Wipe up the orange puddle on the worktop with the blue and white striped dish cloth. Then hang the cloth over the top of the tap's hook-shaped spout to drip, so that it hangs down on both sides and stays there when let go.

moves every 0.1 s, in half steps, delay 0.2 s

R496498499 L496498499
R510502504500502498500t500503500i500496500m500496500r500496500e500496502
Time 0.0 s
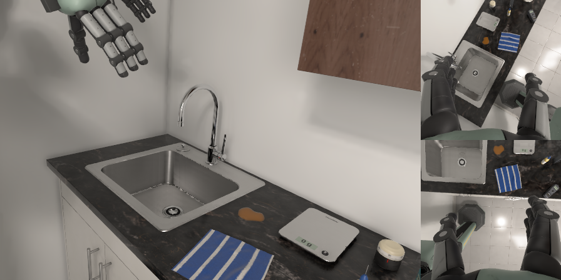C520 R453517394527592529579496439126t500425645i523574647m500574647r477574647e411478305 L444495479557581485465508407126t500576645i523426647m500426647r477426647e331456511

R531508507503504496500t500507500i500493500m500493500r500493500e497490506
R557518513505504497500t500510500i500490500m500490500r500490500e513492508
R580526517507506495500t500511500i500490500m500490500r500490500
R592536521507508493500t500509500i500489500m500489500r500489500
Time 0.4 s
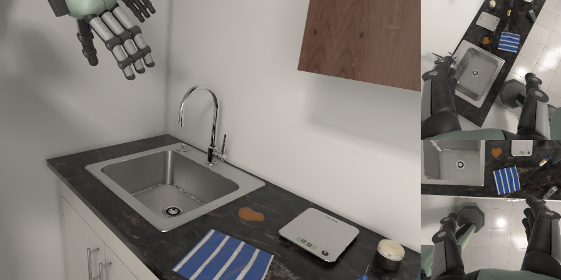C520 R458519395529591530578496437122t500429645i523568647m500568647r477568647e411477305 L444495479557581485465508407126t500576645i523426647m500426647r477426647e331456511

R594546521507508491500t500508500i500489500m500489500r500489500
R590554518507508491500t500506499i500489499m500489499r500489499
R580560519507508493500t500506499i500489499m500489499r500489499 L494498499
R574564518505508493500t500506500i500489500m500489500r500489500
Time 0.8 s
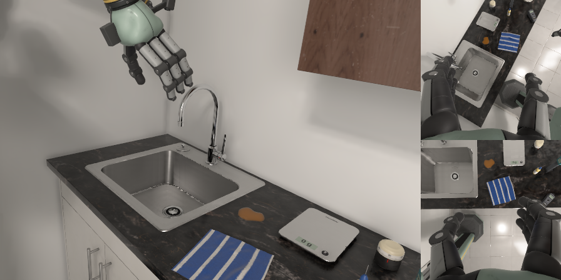C520 R479528399534588533574497433098t500440646i523555647m500555647r477555647e422478308 L444495479557581485465508407126t500576645i523426647m500426647r477426647e331456511

R570572517505506493500t500508499i500489500m500489500r500489500
R564578516507506493500t500509499i500494500m500494500r500494500
R560584518507508493500t500510500i500495500m500495500r500495500
R554590517505508493500t500510500i500495500m500495500r500495500
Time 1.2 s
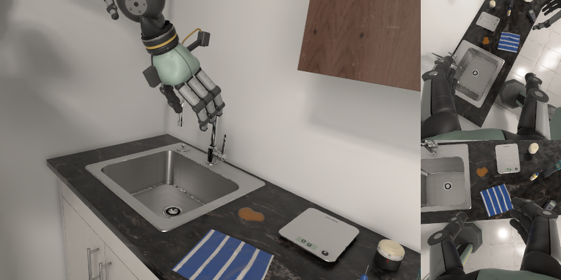C520 R496543404539585535571497429079t500446645i523543647m500543647r477543647e435485310 L444495479557581485465508407126t500576645i523426647m500426647r477426647e331456511

R548594516505506493500t500510500
R540594514505506493500t500502500i500498500m500498500r500498500
R532596513505506493500t500512499i500492499m500492499r500492499
R526602514507508491500t500502500i500499500m500499500r500499500
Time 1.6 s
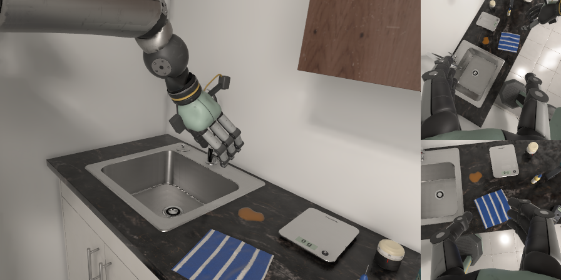C520 R508563407544582537567498426064t500457645i523538646m500538646r477538646e446495312 L444495479557581485465508407126t500576645i523426647m500426647r477426647e331456511

R520604511507508491500t500502500i500499500m500499500r500499500
R515604510507508493500t500500501i500503501m500503501r500503501
R509606509507508493500t500501500
R505594509507506493500t500501500i500501500m500501500r500501500
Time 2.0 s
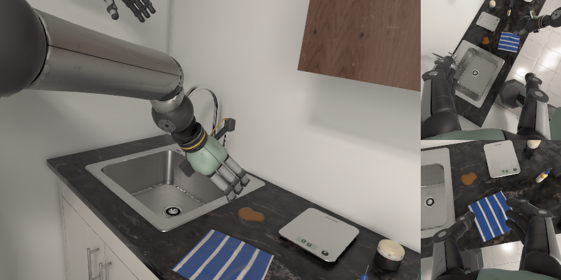C520 R514586410550578538563498422057t500460645i523535646m500535646r477536646e453505315 L444495479557581485465508407126t500576645i523426647m500426647r477426647e331456511

R501572508505506493500
R497544504505504495500
R496516501
hold
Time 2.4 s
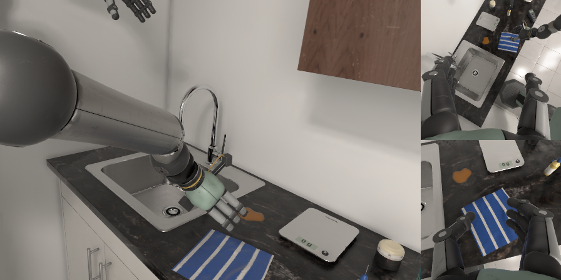C520 R516605413555574539558500419058t500461645i523537647m500537647r477537647e457516317 L444495479557581485465508407126t500576645i523426647m500426647r477426647e331456511

hold
hold
hold
hold
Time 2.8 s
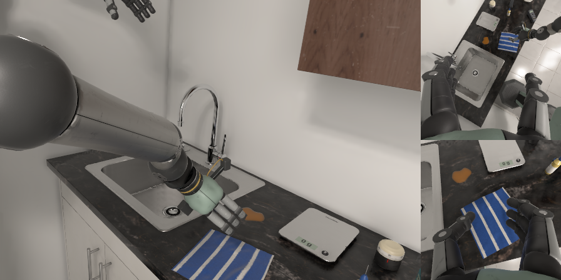C520 R516605413556573540558500419058t500461645i523537647m500537647r477537647e458517317 L444495479557581485465508407126t500576645i523426647m500426647r477426647e331456511

R494496501
R494494501
hold
hold
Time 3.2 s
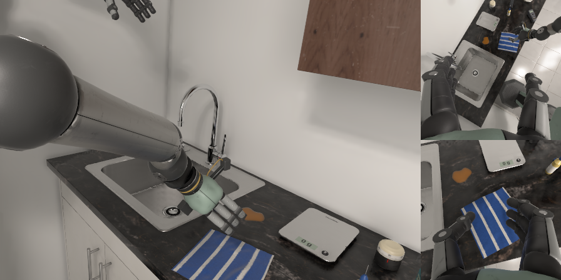C520 R516605413555573540558500419058t500461645i523537647m500537647r477537647e458517317 L444495479557581485465508407126t500576645i523426647m500426647r477426647e331456511

hold
R501506504495498505500
R506514511490496511500
R511520520483492516500
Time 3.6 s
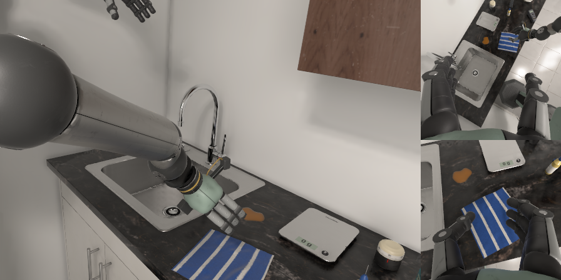C520 R516606413554574539559500419058t500461645i523537647m500537647r477537647e458518317 L444495479557581485465508407126t500576645i523426647m500426647r477426647e331456511

R515526523478490521500
R516530525478492525500
R514530525478492525500
R512530524478490525500e538574591
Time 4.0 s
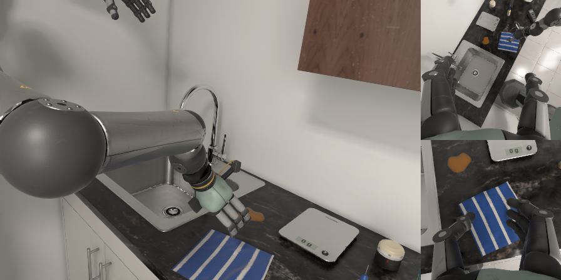C520 R519611417542585533564498423058t500461645i523537646m500537646r477537646e462531322 L444495479557581485465508407126t500576645i523426647m500426647r477426647e331456511

R513530522478490525500e539550599
R512530524476490525500e540526606
R510530524478490523500e538506605
R509522520483492518500e529490586
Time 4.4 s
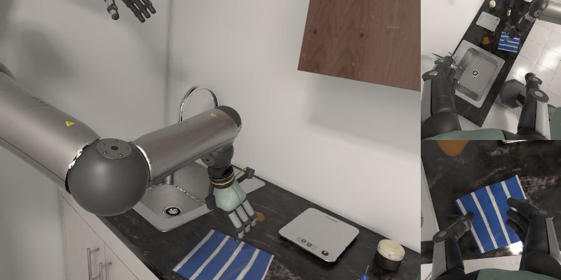C520 R523618422523595521570499428058t500461645i523537646m500537646r477537646e470548340 L444495479557581485465508407126t500576645i523426647m500426647r477426647e331456511

R506516513486494514500e522478566
R502516514488496510500e521466560
R504514511490496511500e521452560
R509520507490498511500e518444566
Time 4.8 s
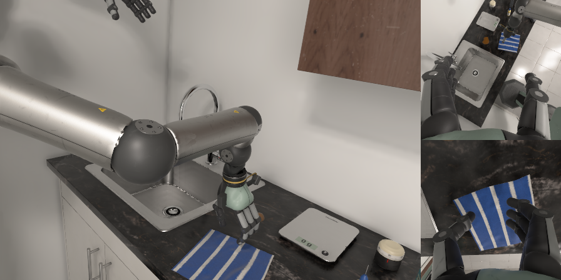C520 R525624427508599509574500433058t500461645i523537646m500537646r477537646e477546358 L444495479557581485465508407126t500576645i523426647m500426647r477426647e331456511

R509530506488500510500e514454579
R508522503489500506500e504474565
hold
hold
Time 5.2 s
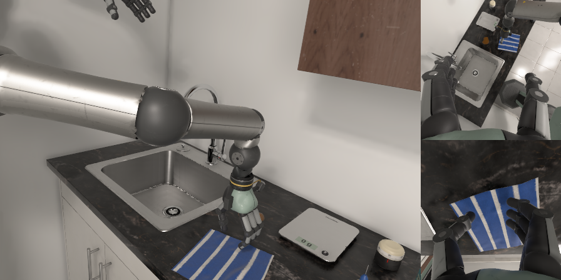C520 R527629429500600501575501434058t500461645i523537646m500537646r477537646e481536372 L444495479557581485465508407126t500576645i523426647m500426647r477426647e331456511

hold
hold
hold
hold
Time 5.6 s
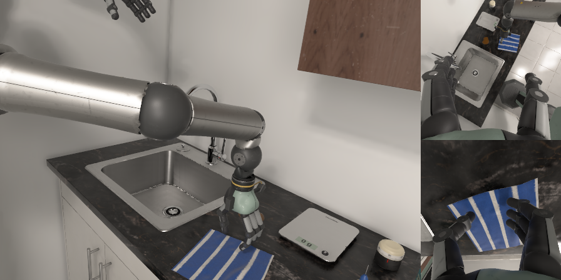C520 R527630428500600500575500434058t500461645i523537646m500537646r477537646e481534375 L444495479557581485465508407126t500576645i523426647m500426647r477426647e331456511

R495498503
hold
hold
hold
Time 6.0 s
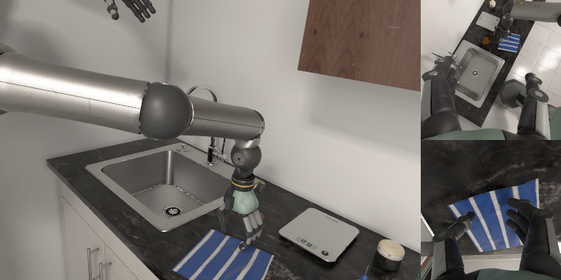C520 R527630429500600499575500434058t500461645i523537646m500537646r477537646e481534376 L444495479557581485465508407126t500576645i523426647m500426647r477426647e331456511

R496500499
R496508499
R496514499
R496512497
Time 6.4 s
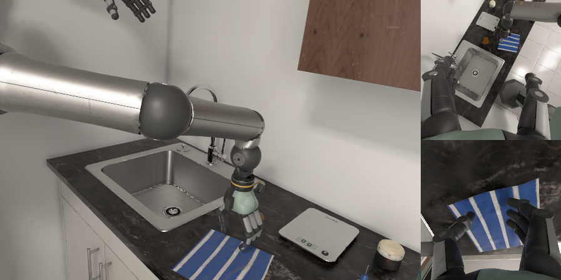C520 R527630429500600500575500434058t500461645i523537646m500537646r477537646e481534376 L444495479557581485465508407126t500576645i523426647m500426647r477426647e331456511

R494508497
R496506497502500498500
R496504499
R496502499
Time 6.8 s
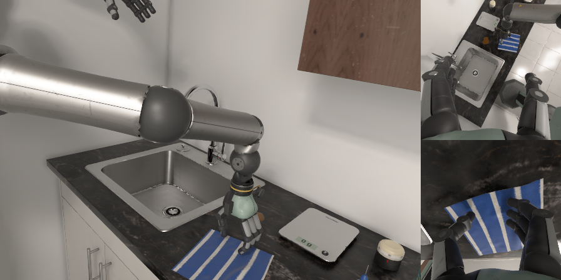C520 R527633428500600500575500434058t500461645i523537646m500537646r477537646e481536376 L444495479557581485465508407126t500576645i523426647m500426647r477426647e331456511

R496502501
R498502502
R498502500
hold
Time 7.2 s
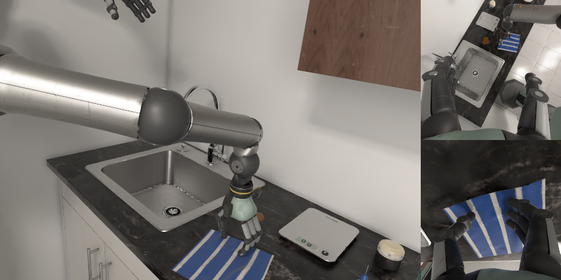C520 R527635428500600501575500434058t500461645i523537646m500537646r477537646e481536375 L444495479557581485465508407126t500576645i523426647m500426647r477426647e331456511

hold
hold
R496500499
R496502501498500502500
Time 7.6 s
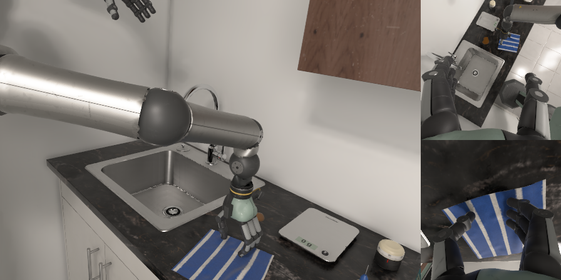C520 R527635428500600501575500434058t500461645i523537646m500537646r477537646e481537375 L444495479557581485465508407126t500576645i523426647m500426647r477426647e331456511

R496502501
R498502502
hold
hold
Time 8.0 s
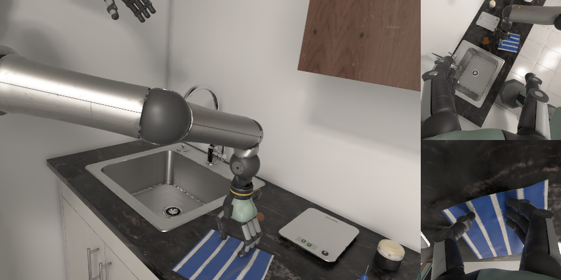C520 R527636429499600500575500434058t500461645i523537646m500537646r477537646e481537377 L444495479557581485465508407126t500576645i523426647m500426647r477426647e331456511

hold
R496500497500498498500
R496502497
R496504497500500498500
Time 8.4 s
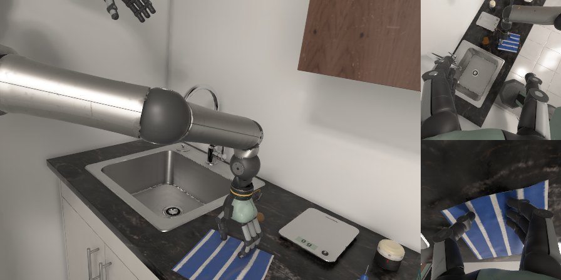C520 R527636429500600500576500435058t500461645i523537646m500537646r477537646e481537377 L444495479557581485465508407126t500576645i523426647m500426647r477426647e331456511

hold
hold
hold
hold
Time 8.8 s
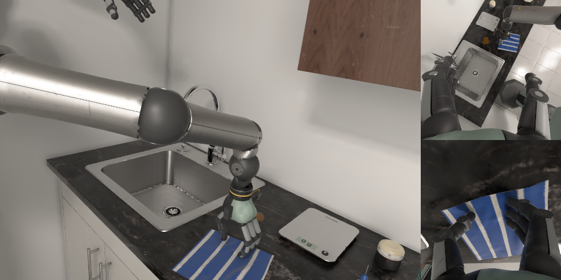C520 R527636429500600501576500435058t500461645i523537646m500537646r477537646e481537376 L444495479557581485465508407126t500576645i523426647m500426647r477426647e331456511

Rt500502500i500498500m500498500r500498500
Rt500505500i500495500m500495500r500495500
hold
R498502498498502500500i500495500m500495500r500495500
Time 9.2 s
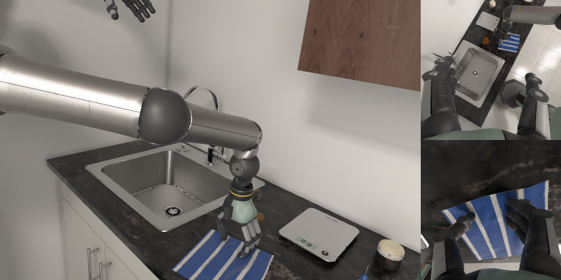C520 R527636429500600501576500435057t500461645i523536646m500536646r477536646e481537376 L444495479557581485465508407126t500576645i523426647m500426647r477426647e331456511

Rt500505500i500495500m500495500r500495500
Rt500505500i500495500m500495500r500495500
R496504499i500495500m500495500r500495500
Rt500505500i500495500m500495500r500495500
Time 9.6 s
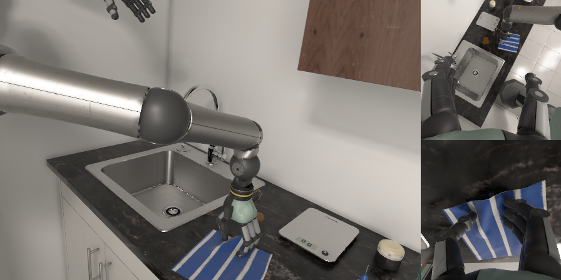C520 R527636429500600500575500434047t500466645i523530646m500530647r477530647e481537377 L444495479557581485465508407126t500576645i523426647m500426647r477426647e331456511

Ri500495500m500495500r500495500
R498502498t500504500i500495500m500495500r500495500
Rt500504500i500495500m500495500r500495500
Rt500504500i500495500m500495500r500495500
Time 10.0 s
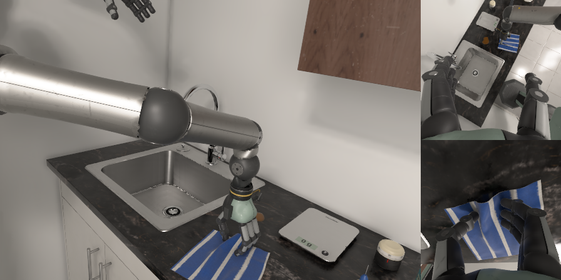C520 R527636429500600500575501434039t500468645i523525646m500525647r477525647e481537377 L444495479557581485465508407126t500576645i523426647m500426647r477426647e331456511

R496504497t500504500i500495500m500495500r500495500
Rt500504500i500496500m500495500r500495500
Rt500504500i500496500m500495500r500495500
R498502498t500504500i500496500m500495500r500495500
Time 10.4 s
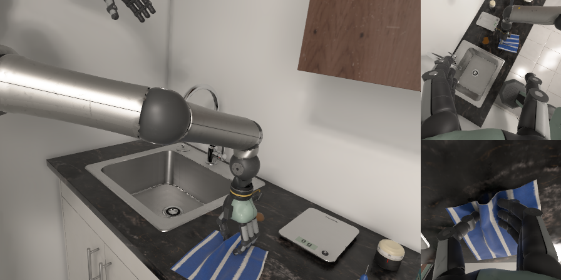C520 R527636429500600500575501434030t500472645i523519646m500519646r477519647e481537377 L444495479557581485465508407126t500576645i523426647m500426647r477426647e331456511

Rt500504500i500496500m500495500r500495500
Rt500504500i500496500m500495500r500495500
R496504497t500504500i500496500m500495500r500495500
Ri500496500m500495500r500495500
